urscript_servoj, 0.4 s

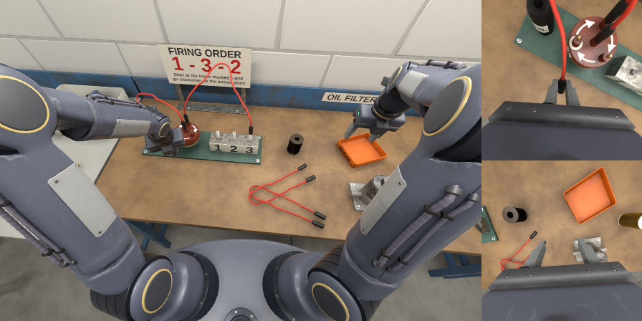R joints -32 23 -62 95 6 56 -20, 460 -377 209, 15 -2 -99, -17 -99 0, 66. L joints -12 26 -15 113 -40 28 47, 483 249 107, 31 9 -95, 30 -95 1, 14. Torso joints 558. Base. Head 0 56. Camera 43 0 700, 55 0 -83, 0 -100 0
servoj([-0.5561, 0.4095, -1.0848, 1.6537, 0.1126, 0.9784, -0.3431]) # right
rq_move(103) # right
servoj([-0.2124, 0.4483, -0.2672, 1.9716, -0.6930, 0.4873, 0.8202]) # left
rq_move(222) # left
set_torso([0.558])
set_base([0.000, 0.000, 0.0000])
set_head([0.0007, 0.9838])

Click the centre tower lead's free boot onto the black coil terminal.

servoj([-0.0058, 0.2517, -0.1809, 2.0972, -0.7391, 0.2394, 0.4257]) # left
rq_move(255) # left
set_base([0.000, 0.000, 0.0001])
